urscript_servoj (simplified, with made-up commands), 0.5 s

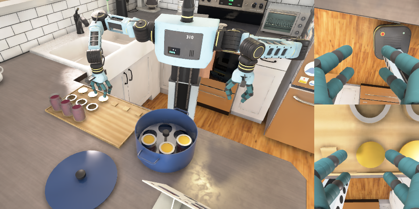R joints 66 104 -83 129 -95 74 -50, 312 -403 74, 1 1 -100, -23 -97 -1, 51, tips 19 -34 131, 19 33 131, -19 33 131, -19 -33 131. L joints 119 86 -101 135 -76 101 -43, 329 298 220, 0 0 -100, -5 -100 0, 38, tips 18 27 131, 19 -27 131, -19 -27 131, -19 27 131. Torso joints 786. Base. Camera 1111 176 754, -74 -23 -64, -30 95 1
right: servoj([1.1601, 1.8165, -1.4423, 2.2565, -1.6619, 1.2887, -0.8783])
right: rq_move(139)
right: set_thumb([0.019, -0.034, 0.131])
right: set_index([0.019, 0.033, 0.131])
right: set_middle([-0.019, 0.033, 0.131])
right: set_ring([-0.019, -0.033, 0.131])
left: servoj([2.0694, 1.4990, -1.7682, 2.3481, -1.3343, 1.7573, -0.7579])
left: rq_move(168)
left: set_thumb([0.018, 0.027, 0.131])
left: set_index([0.019, -0.027, 0.131])
left: set_middle([-0.019, -0.027, 0.131])
left: set_ring([-0.019, 0.027, 0.131])
set_torso([0.786])
set_base([0.000, 0.000, 0.0000])

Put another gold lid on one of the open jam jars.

right: servoj([1.1680, 1.8543, -1.4568, 2.2649, -1.6641, 1.2841, -0.9155])
right: rq_move(138)
right: set_middle([-0.019, 0.034, 0.131])
left: servoj([2.0756, 1.4955, -1.7624, 2.3442, -1.3256, 1.7650, -0.7564])
left: rq_move(169)
left: set_index([0.019, -0.028, 0.131])
set_torso([0.783])
set_base([0.000, 0.000, 0.0002])
